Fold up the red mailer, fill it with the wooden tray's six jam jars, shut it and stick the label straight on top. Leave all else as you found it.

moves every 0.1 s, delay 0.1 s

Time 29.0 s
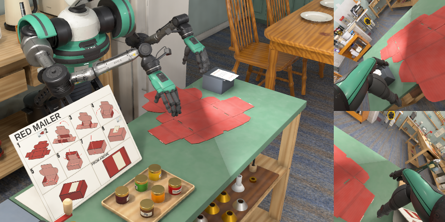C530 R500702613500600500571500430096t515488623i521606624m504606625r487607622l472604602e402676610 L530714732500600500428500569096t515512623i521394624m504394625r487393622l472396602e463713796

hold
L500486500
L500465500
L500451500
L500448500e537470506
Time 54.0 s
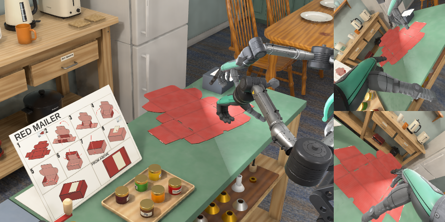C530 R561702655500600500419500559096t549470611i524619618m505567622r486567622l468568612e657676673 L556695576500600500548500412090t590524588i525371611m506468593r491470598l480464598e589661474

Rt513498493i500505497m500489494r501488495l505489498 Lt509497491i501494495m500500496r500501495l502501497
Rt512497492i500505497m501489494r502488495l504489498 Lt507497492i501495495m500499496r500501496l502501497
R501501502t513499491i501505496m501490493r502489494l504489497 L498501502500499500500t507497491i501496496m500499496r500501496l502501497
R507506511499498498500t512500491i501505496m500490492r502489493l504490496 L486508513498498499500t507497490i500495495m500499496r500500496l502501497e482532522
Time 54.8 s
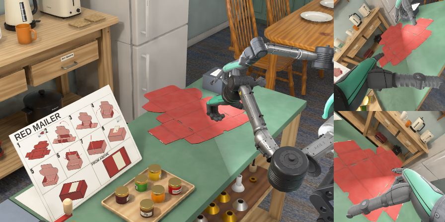C530 R566707663505600497416506554096t578472595i525626613m505540604r490537606l478543606e665679677 L545702587504600496552494415089t608516568i526358598m506467583r491472587l481467590e577681494

R517515526498496496500t505500496i500505496m501493491r501493492l502498498 L469519534496496499500t505497491i500499499r500499496l502500497
R517515525497495496500t508500492m501495491r501495493l502498498 L468519533496496498500t505497490r500499496l502500497
R516515526497495496500t509502492i501505496m500497493r501498494l502499498 L467520534496496498500t504499487r500499496l502501496
R516516526498495496500t510503492m500499495r500499495l502499498 L467520534496496499500t504498486r500499496l502501496
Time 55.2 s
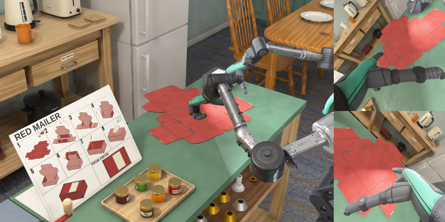C530 R573713674511599494413512548092t586474590i525629612m506532592r491529597l479539603e672681681 L531710601509599490556487418080t615507558i526356597m506467583r491471582l481468586e572687515

R516516527498496496500t508503493i501505496m500500496r500499496l502499498 L467520534496496499500t503498486r500499496l502500496
R516515526498496496500t507502492i500505496m500501496r500499496l502499497e513499506 L467520534497496499500t503496489l502500496
R516515525498495496500t508500489i500505496m500501496r500500496l502499497 L467519534497496499500t503496491l502500496
R514513522498496496500t507502491i500504496m500501496r500500496l503499497 L471517529497497500500t502496493l502500496
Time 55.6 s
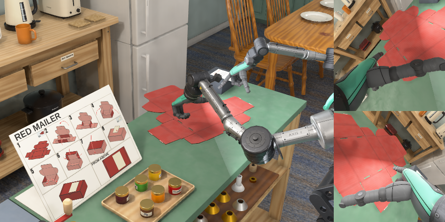C530 R581721687518598492411520540089t599479580i526635606m505532586r491528590l480537599e678681684 L516720617514598484560478423076t621502540i526356597m506467583r492470577l482468581e570685537

R512512519498497497500t506502492i500504496m500501497r500500496l502498497 L474514526498497500500t501497491l501500496
R510509516498497498500t507502489i501504496r500500496l502498497 L478512521498497500500r499500501l501500496
R506505509t507504488i501504495m500500499r500500496l502498497 L487507512l501500496
R503501503t507504488i501504495r500501496l502499497
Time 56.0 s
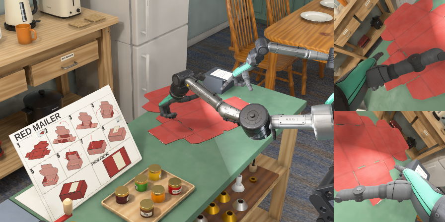C530 R585725693522597490410524536087t607484570i526640602m505533583r491528586l480535596e680682684 L508725625517597481562474426073t622499532i526356597m506467583r491470577l481469578e573677556

Rt506503489i500504495r500501496l502499497 Lr500500501l502499496
Rt505504491i500504495r500501496l502499497
Rt505503488i500504495r500501496l502499497 Ll502499496
Rt504502486i500504495r500501497l502499497
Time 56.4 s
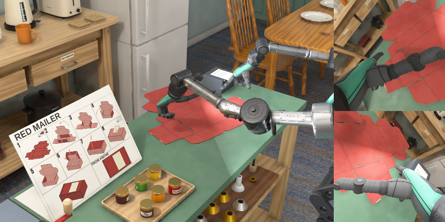C530 R585725693522597491410524536080t615492558i526641600m505533583r491530580l481533592e681682684 L507725625516597481563475426072t622499531i526356597m506467583r491470577l481468574e573677556

R500508503t504503486l502499497 L498507501
R500519507t503502487i501504495l502499497 L495520502
R500525508t502504488i501504495l502500497 L493526503
R499522508t502503489i501503497l502500497 L493522504
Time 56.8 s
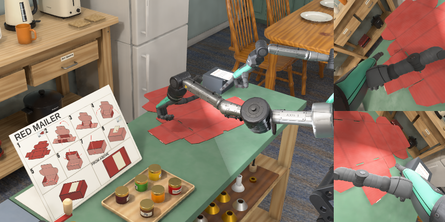C530 R585730695522597490410524536075t621498541i527644596m505533582r491530578l481532589e680684683 L506731625516597481563475426072t622499531i526356597m506467583r491470578l481468573e575676561

R499518506t501502492i500501499l502500497 L496515502500501501500e514479531
R500514505501500500500i500499502l502499496 L499507501e510486519
R501507503i500498503 Le503495506
Ri500499500l502500496 L499500499
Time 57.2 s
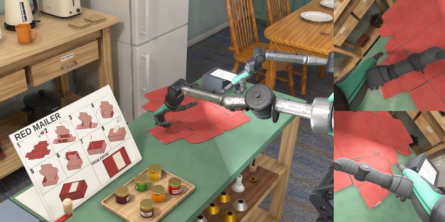C530 R585738698522597491410524536073t622501532i527645596m505533582r491530577l481532585e680686682 L504737626515597481562476426072t622499531i526356597m506467583r491470578l481468573e578671569

R500500500500500500500
R500500500i500502497l502500497
Ri500504495l502500496
Ri500504495
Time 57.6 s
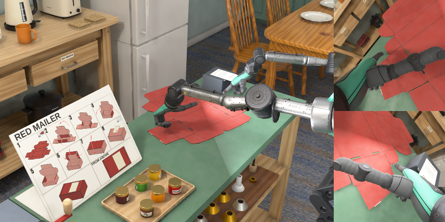C530 R585738698522597491410524536072t622501532i527643597m505533582r491530577l481532583e680686682 L504737626515597481562476426072t622499531i526356597m506467583r491470578l481468573e578671569

Ri500502497l502500496
R500499499l502500496 Le501497503
Ri500498502l502500496 L500499499
Ri500497503l502500496
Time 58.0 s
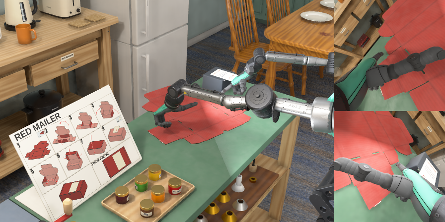C530 R585738698522597491410524536073t622501532i527646594m505533582r491530577l481532579e680686682 L504737626515597481562476426072t622499531i526356597m506467583r491470578l481468573e579670570

Rl502500496
hold
Rl502500496
R501501499500500501500 L499502501502500501500e492515486
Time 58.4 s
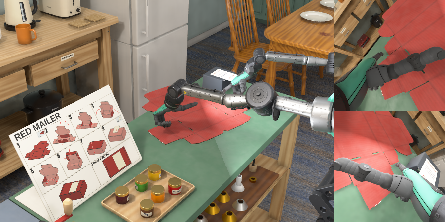C530 R585738698522597491410524536072t622501532i527643597m505533582r492530576l480532576e680686682 L504736626515597481562476426072t622499531i526356597m506467583r491470578l481468573e579669570

R501504498501500503500l502501496 L500506501503499502500e486533467
R501505497502500504500 L504511498504500502500
R502506496502500504500 L504511498504500502500
R501503498 L501505499503500502500
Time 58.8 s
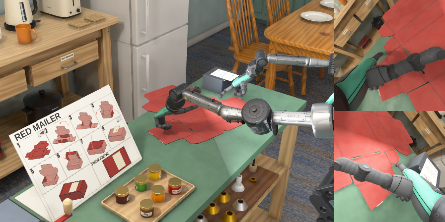C530 R585740697517598493409519537072t622501532i527643597m505533582r491530578l481532573e683688683 L504740626512598486563481425072t622499531i526356597m506467583r491470578l481468573e575682557

R501502499500500502500
R500500500500500501500 L501500500
hold
hold
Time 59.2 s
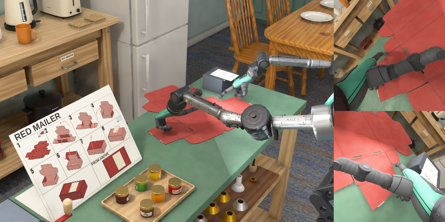C530 R585741697516598493409517537072t622501532i527643597m505533582r491530578l481532573e684688683 L505741626511599487563483425072t622499531i526356597m506467583r491470578l481468573e574683555

hold
L500500500
R500501500
L500501500
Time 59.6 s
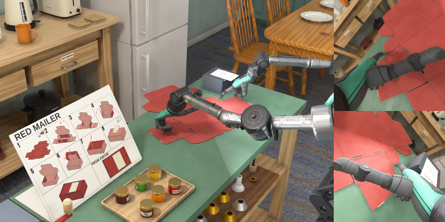C530 R585741697516598493409517537072t622501532i527643597m505533582r491530578l481532573e684688683 L504741626511599487563483425072t622499531i526356597m506467583r491470578l481468573e574683556

R501501500 L500501500
R501501500 L500501500
R500501500 L500501500
R500501500
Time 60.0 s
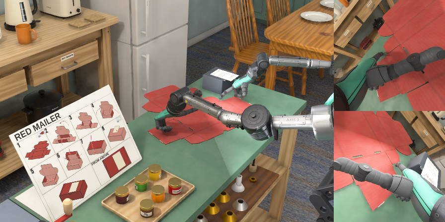C530 R585741697516598493409517537072t622501532i527643597m505533582r491530578l481532573e684688683 L504741626511599487563483425072t622499531i526356597m506467583r491470578l481468573e575683556

hold
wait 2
R500500499
R500501499 L500501500
hold
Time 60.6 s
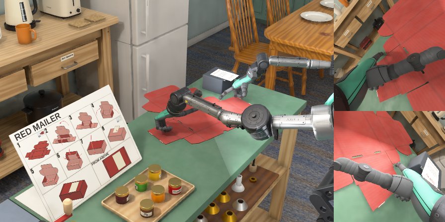C530 R585742697516598493409517537072t622501532i527643597m505533582r491530578l481532573e684688683 L504742626511599487563483425072t622499531i526356597m506467583r491470578l481468573e575683556

R500501500 L501501500
R501501500
R501502500 L500501499
Ri500499502 Li501501500
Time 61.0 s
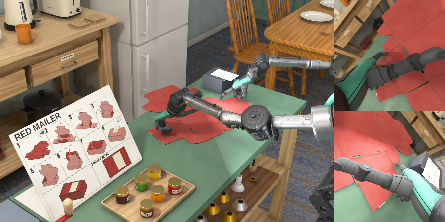C530 R585742697516598493409517537072t622501532i527644596m505533582r491530578l481532573e684689683 L504742626511599487563483425073t622499531i526356597m506467583r491470578l481468573e575683556

Ri499497504
Ri499496505
Ri499497504 Li500500501
hold
Ri499498502 L500501500i499501502
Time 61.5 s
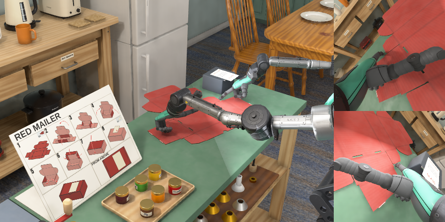C530 R585742697515599494409517537072t622501532i527643598m505533582r491530578l481532573e684689683 L504742626511599487563483425072t622499531i527356597m506467583r491470578l481468573e575683556

Ri500502497 Li499501501
Ri500504495
Ri500503495 L500501500
Ri500503495
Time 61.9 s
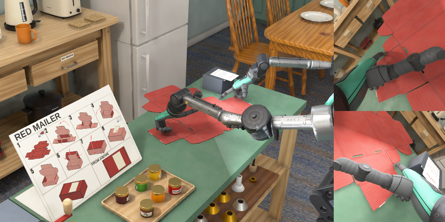C530 R585743697516599493409517537074t622501532i527646594m505533582r491530578l481532573e684689683 L504742626511599487563483424072t622499531i527357597m506467583r491470578l481468573e575683556

R499500500 L500501500i499501500
Ri501504495
Ri502504495
R500500500i502503495 Li500501502
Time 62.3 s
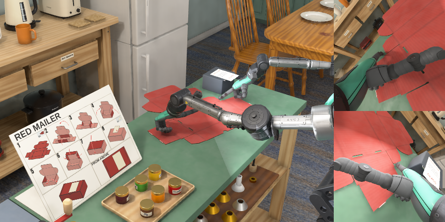C530 R585743697516598493409517537075t622501532i527648591m505533582r491530578l481532573e684689683 L504743626511599487563483424072t622499531i526357596m506467583r491470578l481468573e575683556

Ri500498503 Li501504505
hold
L501501499i501504505
Ri499499502 Li501504505
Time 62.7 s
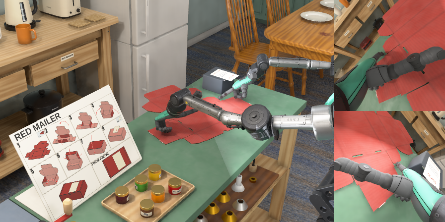C530 R585743697516598493409517537074t622501532i527647592m505533582r491530578l481532573e684689683 L504742626510599488563484424072t622499531i527358598m506467583r491470578l481468573e575683556

R500501500i500499501 Li501503504
R500502500i500500499 Li500502503
Ri500499500 Li500501501
R500502500i499496505 L501501500499500499500i499499498
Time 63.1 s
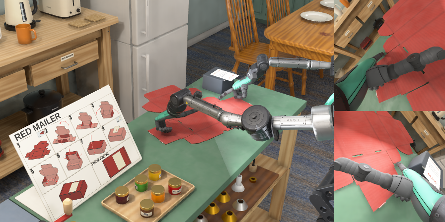C530 R585743697516599493409517537074t622501532i527647592m505533582r491530578l481532573e684689683 L504742626510599488564484425072t622499531i527357598m506467583r491470578l481468573e575684556

Ri499492510 Li499496495
Ri500494508 Li499496495
Ri500492509 Li499496495
Ri500491510 Li500497495
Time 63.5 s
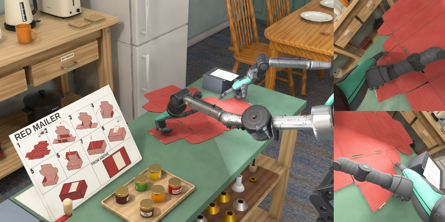C530 R585743697515599494408516537073t622501532i527645596m505533582r491530578l481532573e684689683 L504743626511599487563483425074t622499531i526353593m506467583r491470578l481468573e575684556

Ri500490510 Li501497495
Li501499498
Ri500492508 L501501499501500500500i501499499
L502502498501500501500i501499499
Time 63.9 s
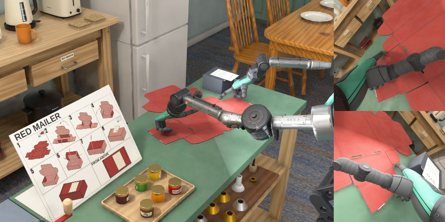C530 R585742697514599494408515537072t622501532i527643598m505533582r491530578l481532573e684689683 L505743626511599488564484425074t622499531i527353593m506467583r491470578l481468573e575684556

Ri500494506 L503503497501500501500i501500499
Ri500495505 L504503497501500501500i500501501
Ri500496505 L504502498501500501500i500503503
Ri500496504 Li499507508
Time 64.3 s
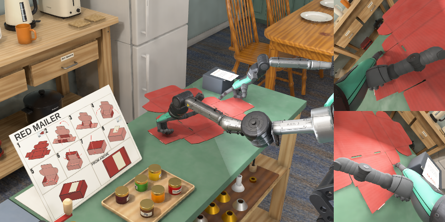C530 R585743697514599494408515537072t622501532i527643597m505533582r491530578l481532573e685689683 L506744625509599489564486424074t622499531i527353593m506467583r491470578l481468573e574688550

Ri500496504 Li499509510
Ri499498502 Li499508509
Ri499497503 L500502499i499507508
Ri499496504 Li500506507
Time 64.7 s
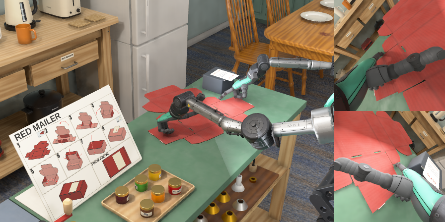C530 R585743697514599494408516537073t622501532i527644596m505533582r491530578l481532573e684689683 L506743625508599490564487424072t622499531i526357598m506467583r491470578l481468573e574688550

R501503498i499495505 L500503498499500499500i500505505
R500502496i499495506 L501503499i501504504
R500501495i499494507 L502502500i501502502
R500501493i501494507 L503502499i501501501
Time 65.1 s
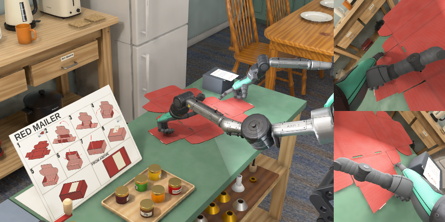C530 R585743696514599494409516537072t622501532i525644596m505533582r491530578l481532573e684689683 L506743625508599490564487424072t622499531i526358598m506467583r491470578l481468573e574688550

R504502492i503494507 L509502495i501500500
R510504491i506494506 L517501488497500498500i501500500
R515503491i507494506 L522501483497500497500i501500500
R516502490i507495504 L524501482497501497500
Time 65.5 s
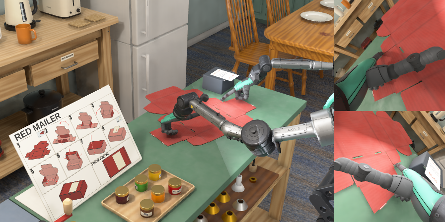C530 R589743692514599494409515537072t622501532i529643598m505533582r491530578l481532573e688690683 L513743620510599489564485425073t622499531i526355595m506467583r491470578l481468573e574692541

R516502490i505496503 L524501483i502503503
R515502491i501498502 L524502483498501498500i503505506
R515503491499499497500i498499501 L524502483i505507507
R515502491i494500501 L524502483498501498500i506508509
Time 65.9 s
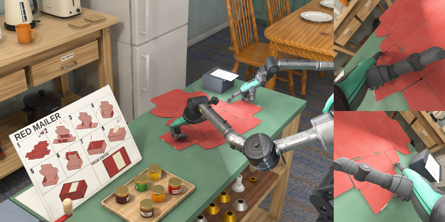C530 R594743689515599494409516537072t622501532i529643596m505533582r491530578l481532573e694690685 L522743614510599488564484425073t622499531i526356596m506467583r491470578l481468573e575696529

R515501491499499497500i493499501 L524502483i507509509
R515501491499499497500i495498502 L524503483497501497500
R515501492498498497500i499497504 L524503483i502507507
R515501493499497497500i505496505 L525503482496501497500i498506506
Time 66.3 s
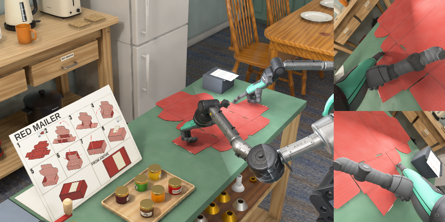C530 R601742686517598493409518536073t622501532i521645595m505533582r491530578l481532573e700689685 L531742608511599488564483425072t622499531i531358598m506467583r491470578l481468573e576698518

R515502495499495497500i509494507 L524503482496502497500i494504504
R516502497499492497500i509494507 L522503481496503497500i491503503
R517502498499490497500i509494506 L519503480496506497500i492503502
R516502498499489497500i508495504 L517502479497510497500i496503503
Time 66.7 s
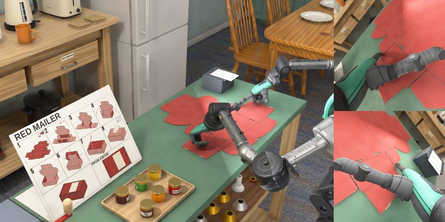C530 R607742685518598495406519527073t622501532i530644596m505533582r491530578l481532573e706687686 L540742600512598485560481423073t622499531i521356596m506467583r491470578l481468573e578697509

R516502499499488497500i504498501 L514502478497513498500i503503504
R517503499499488496500i499498502 L512502478497516498500i510503505
R517502500499487496500i493497504 L510501480497517498500i509504506
R518501500499486497500i489494507 L509501483497517498500i509506506
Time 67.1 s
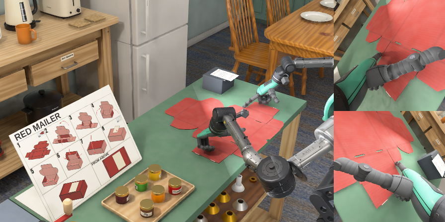C530 R614742685521598498403521511073t622501532i528646594m505533582r491530578l481532573e711685687 L545741591509598481543479412073t622499531i524356596m506467583r491470578l481468573e580694500

R519502501499485497500i490493508 L509502485497517498500i510501501
R519502501500485497500i495492508 L509502486497517498500i510498496
R514502501500489497500i503492509 L507502490497512498500i507498496
R508503500i509491510 Li503497495
